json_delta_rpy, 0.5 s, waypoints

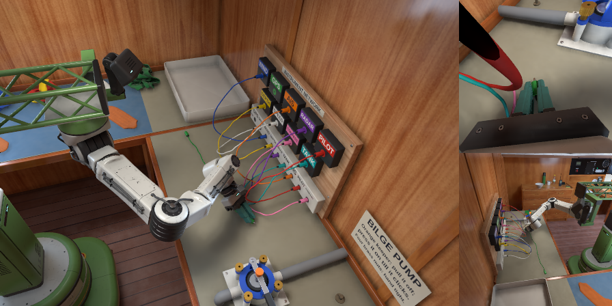R 807 -240 836, 41 -62 -67, -83 -55 0, 14. Base. Camera 453 -827 1865, 28 64 -71, 94 -34 5

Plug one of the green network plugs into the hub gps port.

{"arm": {"position": {"x": -102.2, "y": 21.3, "z": 43.9}, "rotation": {"roll": -1.2, "pitch": 0.7, "yaw": 1.1}, "grip": 0.00}}
